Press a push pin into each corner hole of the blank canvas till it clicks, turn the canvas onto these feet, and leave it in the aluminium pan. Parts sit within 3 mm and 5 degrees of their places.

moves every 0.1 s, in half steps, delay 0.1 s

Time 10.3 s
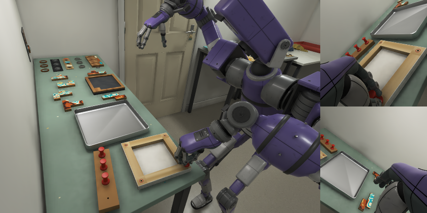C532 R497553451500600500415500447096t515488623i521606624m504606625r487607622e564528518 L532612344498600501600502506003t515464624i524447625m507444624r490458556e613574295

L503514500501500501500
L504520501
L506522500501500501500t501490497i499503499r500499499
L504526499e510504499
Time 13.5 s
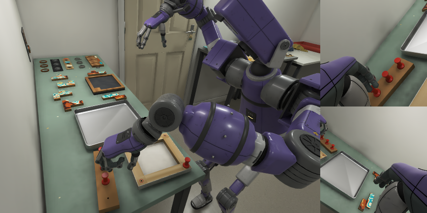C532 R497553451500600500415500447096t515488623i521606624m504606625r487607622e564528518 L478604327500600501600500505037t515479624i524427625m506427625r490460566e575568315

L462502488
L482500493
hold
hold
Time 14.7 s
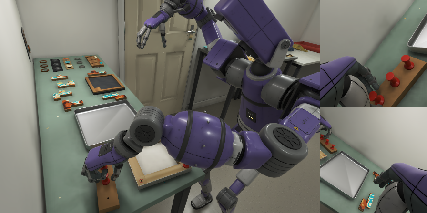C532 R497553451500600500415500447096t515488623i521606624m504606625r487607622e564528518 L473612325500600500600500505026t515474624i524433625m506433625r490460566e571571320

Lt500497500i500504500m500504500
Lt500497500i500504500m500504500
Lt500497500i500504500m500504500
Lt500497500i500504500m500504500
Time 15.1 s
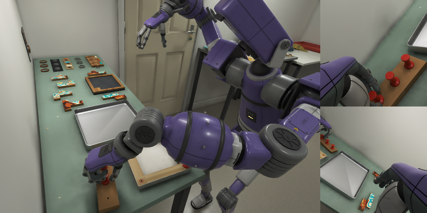C532 R497553451500600500415500447096t515488623i521606624m504606625r487607622e564528518 L473612325500600500600500505017t515470624i524439625m506438625r490460566e571571320

Lt500497500i500504500m500504500
Lt500496500i500504500m500504500
hold
Lt500496500m500502500
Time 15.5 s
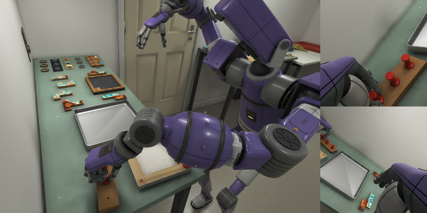C532 R497553451500600500415500447096t515488623i521606624m504606625r487607622e564528518 L473612325500600500600500505008t515466624i524443625m506443625r490460566e571571320

L500496500t500496500
L500486500t500499500
L506468500t500496498i499502499m500502499r500500499
L517450503t501492497i499505498m499504498r500500497
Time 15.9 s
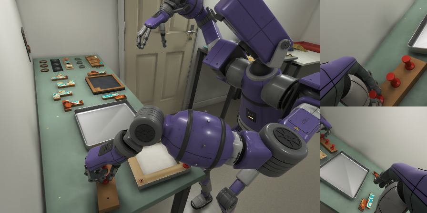C532 R497553451500600500415500447096t515488623i521606624m504606625r487607622e564528518 L473611325500600500600500505007t515465624i524444625m506443625r490460566e571571320

L541450504t501491497m499505498
L571472508r500500497
L589490509i499504499r500500497e576496434
L591502511
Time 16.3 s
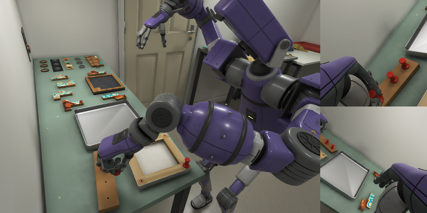C532 R497553451500600500415500447096t515488623i521606624m504606625r487607622e564528518 L483603326499600499600501505004t515463623i524445625m506444625r490460562e577568313

L575502509m500504498r500500497
L552502507t500492498i499505499m500505498r500499497
L528502503
L511502503
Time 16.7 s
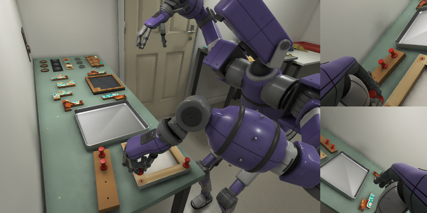C532 R497553451500600500415500447096t515488623i521606624m504606625r487607622e564528518 L497603328499600499600501505003t515464624i524446625m506445625r490459558e591568303

Lt500490497i499505498m500505498r500499498
L500500500
hold
Lr500499499
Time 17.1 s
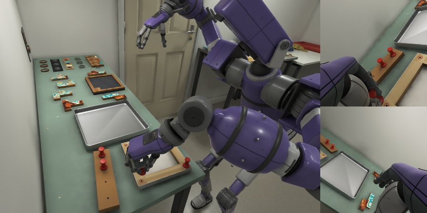C532 R497553451500600500415500447096t515488623i521606624m504606625r487607622e564528518 L498603328500600500600500505003t515463624i524446625m506445625r490458557e591568303

L500502500
L500506500501500501500
L501514499501500504500
L501518499503500506500
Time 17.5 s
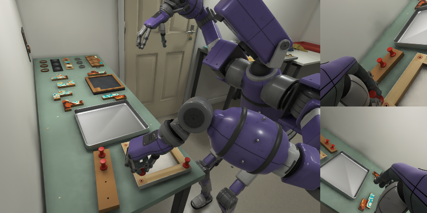C532 R497553451500600500415500447096t515488623i521606624m504606625r487607622e564528518 L497604328499600500600501505003t515463624i524446625m506445625r490457556e591569303

L501518499503500506500
L501516499
L501516499
L500514500
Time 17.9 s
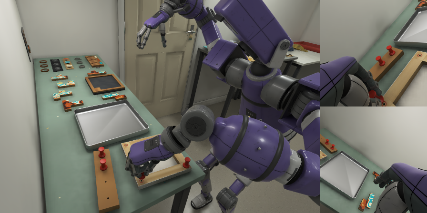C532 R497553451500600500415500447096t515488623i521606624m504606625r487607622e564528518 L498608328496600502600504505003t515463624i524446625m506445625r490457556e594572302

L500510500
L500508500
L500508500
L500508500
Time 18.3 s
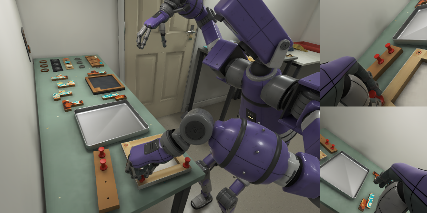C532 R497553451500600500415500447096t515488623i521606624m504606625r487607622e564528518 L498610328496600502600504505003t515463624i524446625m506445625r490457556e594573302

L500510500
L500512500
L500516500
L500516500
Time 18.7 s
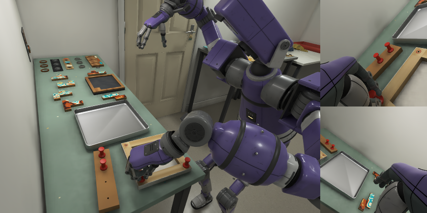C532 R497553451500600500415500447096t515488623i521606624m504606625r487607622e564528518 L498611328496600502600504505003t515463624i524446625m506445625r490457556e594574302

hold
hold
L503514500500500500500
L506520500501500501500
L504524499
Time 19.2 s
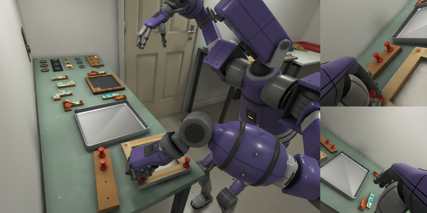C532 R497553451500600500415500447096t515488623i521606624m504606625r487607622e564528518 L498611328495600501600505505003t515463624i524446625m506445625r490457556e594574302

L503528500
L503532500500500500500
L504534499
L504534499
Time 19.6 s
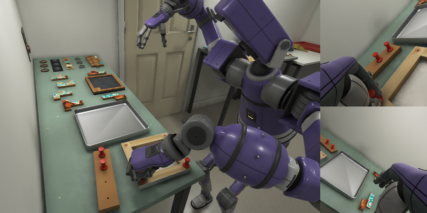C532 R497553452500600500415500447096t515488623i521606624m504606625r487607622e564528518 L498613328492600502600508505002t514463624i524447625m506444625r490457556e596576301

hold
hold
L501516499t501495498i499502499m500503499
L501508499t501500500i500501500m500501500
L499502499t500501500i500499500m500499500e496490501
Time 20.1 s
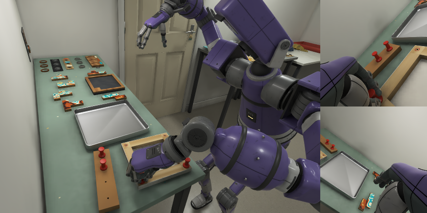C532 R497553452500600500415500447096t515488623i521606624m504606625r487607622e564528518 L498613328492600502600508505003t514463624i524446625m506444625r490457556e596576301

L499496499t500502500i500498500m500498500
L499494499t500502500i500498500m500497500
L499494499t500503500i500497500m500497500
L500490500t500508500i501489500m500490500r500501504
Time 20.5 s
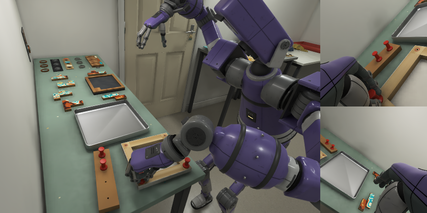C532 R497553451500600500415500447096t515488623i521606624m504606625r487607622e564528518 L498613328494600502600506505008t514466624i524444625m506442625r490457556e595574301

L500484500t500514500i500484500m500486500r500501505
L500476500t501511501r500501505
L496470501i499492501r500501505
L477464509r500501505
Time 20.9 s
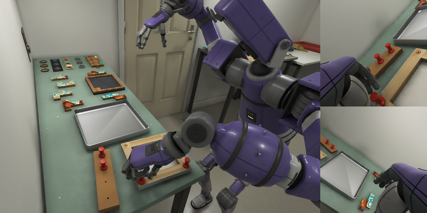C532 R497553451500600500415500447096t515488623i521606624m504606625r487607622e564528518 L498610328494600502600506506033t514477624i524430625m506429625r490458561e595573301

L453460516500500497500t500501500m501499501r500501504
L425474524499500496500
L405496530497500494500
L398506532497500494500
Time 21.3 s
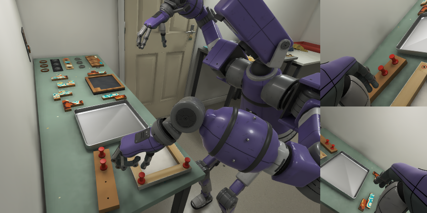C532 R497553451500600500415500447096t515488623i521606624m504606625r487607622e564528518 L489603330495600502600504505038t515479624i524427626m506427625r490460566e586569307

L408508530497498494500
L435506520497498497500
L459504513
L479502504
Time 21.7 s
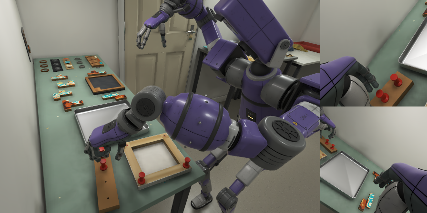C532 R497553451500600500415500447096t515488623i521606624m504606625r487607622e564528518 L471604337500600501600500506038t515479624i524427626m507427626r490460566e568567323

hold
hold
L501500499500500500500
hold
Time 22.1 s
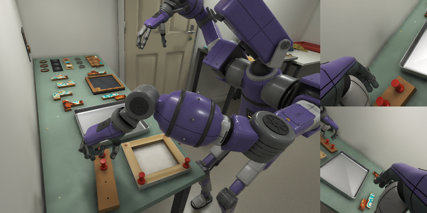C532 R497553451500600500415500447096t515488623i521606624m504606625r487607622e564528518 L469604337500600500600500506038t515479624i524427626m507427626r490460566e566567326

L500502500t500497500i500504500m500504500
L499518499t500494500i500507500m500506500
L499532499m500506500e499510499
L499538499t500495500i500507500m500506500
L499532499t500496500i500507500m500506500
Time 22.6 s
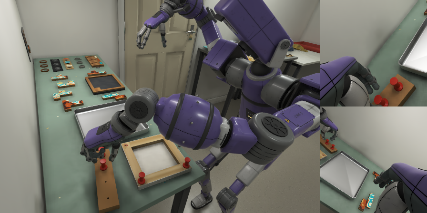C532 R497553451500600500415500447096t515488623i521606624m504606625r487607622e564528518 L469607337500600500600500506028t515475624i524433626m507432626r490460566e566569326

L500524500t500496500i500507500m500506500
L500514500t500495500i500507500m500506500
Lt500495500m500506500
Lt500495500
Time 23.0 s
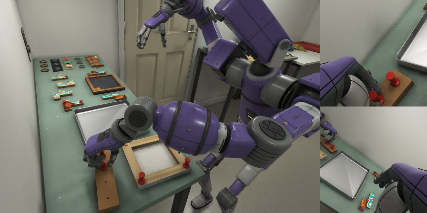C532 R497553451500600500415500447096t515488623i521606624m504606625r487607622e564528518 L468612337500600500600500506013t515469625i524442626m507440626r490460566e566571326

Lt500495500i500502499m500503499
Lt500499499
Lt500495499i499505499m499504499
Lt501491497i499506498m499505498r500500497
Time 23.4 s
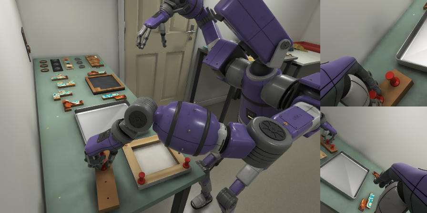C532 R497553451500600500415500447096t515488623i521606624m504606625r487607622e564528518 L468613337500600500600500506007t515466624i524444625m507443625r490460566e566571326

Lt501489497i499507498m499506498
Lr500500497
L500498500t501489497r500500497
L500488500m500505498
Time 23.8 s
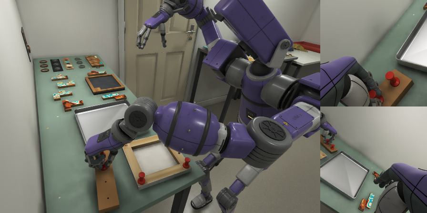C532 R497553451500600500415500447096t515488623i521606624m504606625r487607622e564528518 L468612337500600500600500506003t515464624i524447625m506445625r490460563e566571326

L501474504t500491497r500500497
L509456517t500492498i499504499m500504498r500499497
L517446534t500494498i499503499
L530462561t500496498m500503498r500499498
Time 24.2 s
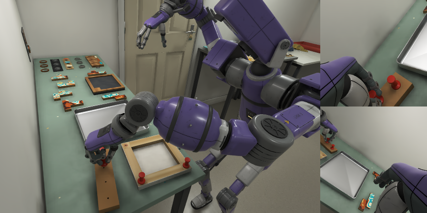C532 R497553451500600500415500447096t515488623i521606624m504606625r487607622e564528518 L470606339500600500600500506003t515464624i524446625m506445625r490459559e567567325

L540486582t500497499i499502499m500502499r500499500e513488484
L543504587t500497499e507492490
L539504580t500492498i499503499m500503499r500500501
L530502561t501489497i499505499m500505498
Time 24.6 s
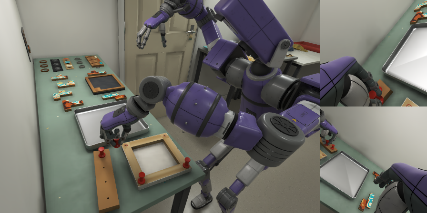C532 R497553451500600500415500447096t515488623i521606624m504606625r487607622e564528518 L477603353499600500600501506005t515465624i523447625m506445625r490458558e569566322

L519500538t501488497r500499499
L509500517t501490497i499505498r500499498
Lt500492498i499504498m500504498
Lt500495498
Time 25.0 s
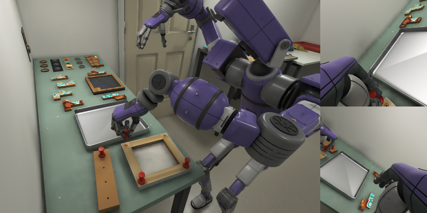C532 R497553451500600500415500447096t515488623i521606624m504606625r487607622e564528518 L481603362499600500600501506003t515464624i524447626m506445625r490457558e569566323

Lt500496499i499502499m500503499r500500501
L500502500t500497499m500502499r500501502
L500508500i500501500r500501503
L501514499501500504500t500496499
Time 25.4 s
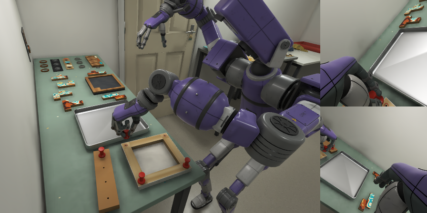C532 R497553451500600500415500447096t515488623i521606624m504606625r487607622e564528518 L481603362500600500600500506005t515465624i523446625m506445625r490458558e569566323

L500518497500500506500t500495498i500502499m500503499
L501518496500500506500t500495499
L501518499t500496499
L500516500t500493498i499503499m499504498
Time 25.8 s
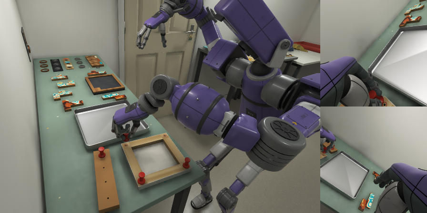C532 R497553451500600500415500447096t515488623i521606624m504606625r487607622e564528518 L481606362497600500600503506004t515465624i524446625m507445626r490458560e570568321

L499512501t501492498i499504499r500500499
L500510500t501493498i499503499r500499498
L500508500
L500508500t500494498
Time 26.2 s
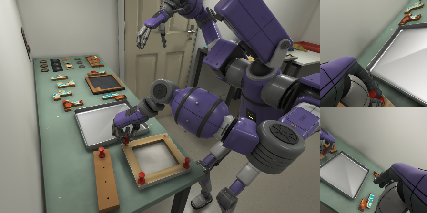C532 R497553451500600500415500447096t515488623i521606624m504606625r487607622e564528518 L481609362496600501600504506004t515464624i524447625m506445625r490458558e570570321

L500508500t500495498
L500510500t500494498
L500512500t500493498i499504499
L500514500t501490497i499505499m500505498r500500499
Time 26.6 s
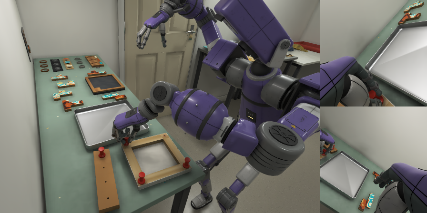C532 R497553451500600500415500447096t515488623i521606624m504606625r487607622e564528518 L481611362496600501600504506004t515465624i524447625m506445625r490457558e570571321

L501514499500500500500t501489497
Li499505498
Lt501490497r500500499
Lt501492497i499504498m500504498
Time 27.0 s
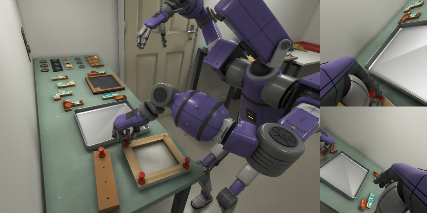C532 R497553451500600500415500447096t515488623i521606624m504606625r487607622e564528518 L481611362495600501600505506003t515464624i524448625m506445625r490457557e570571321

Lt500494498i499503499m500503499
L501514499501500501500
L503518500t501490497i499504498m500505498
L504524499501500501500t501489497i499505498
L504528499
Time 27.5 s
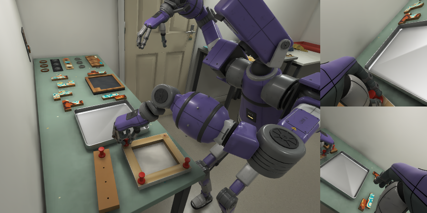C532 R497553451500600500415500447096t515488623i521606624m504606625r487607622e564528518 L481612362494600501600506506003t515464624i524447625m506445625r490457556e571572320

L506532500t501490497
L504534501500500497500t501490497e501506499
L503532500e501504499
Le500506500
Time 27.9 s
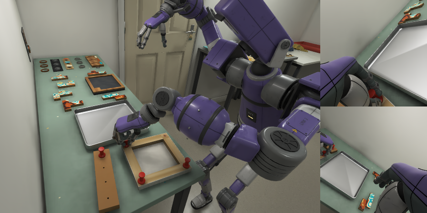C532 R497553451500600500415500447096t515488623i521606624m504606625r487607622e564528518 L481613362492600501600508506002t515463623i524447625m506445625r490457556e572572319

hold
hold
L503516500t501495499i499502499m500503499
L500508500t500499500i500501500m500501500
L497502500t500501500i500499500m500499500
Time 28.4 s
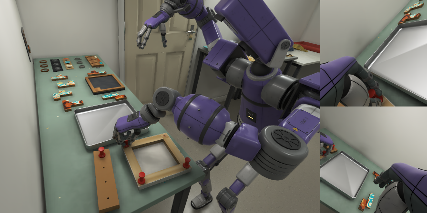C532 R497553451500600500415500447096t515488623i521606624m504606625r487607622e564528518 L481613362493600501600507506003t515463624i524447625m506444625r490457556e572572319

L497496500t500502500i500498500m500498500
L500494500t500502500m500497500
L500492500t500502500i500497500m500497500
L500490500t500509500i500488500m500491500r500501504
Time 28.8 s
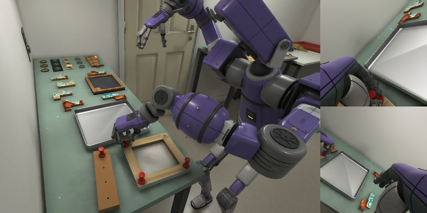C532 R497553451500600500415500447096t515488623i521606624m504606625r487607622e564528518 L481612362494600501600506506009t515466624i524444625m506441625r490457556e571572320

L500486500t500514500i500483500m500486500r500501505
L500476500r500501505
L496468499t500506500i499492500m500493500r500501505
L477464483500500497500m500497500r500501505
